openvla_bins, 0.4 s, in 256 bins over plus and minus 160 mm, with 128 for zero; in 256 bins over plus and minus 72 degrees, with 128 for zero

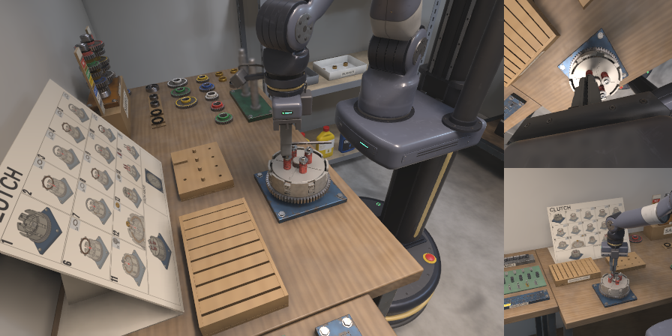R 67 -41 586, 8 78 62, 4 -63 78, 4. Base. Camera 1344, -8 -78 -63

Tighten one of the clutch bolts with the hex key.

128 126 130 135 198 184 1 128 128 128
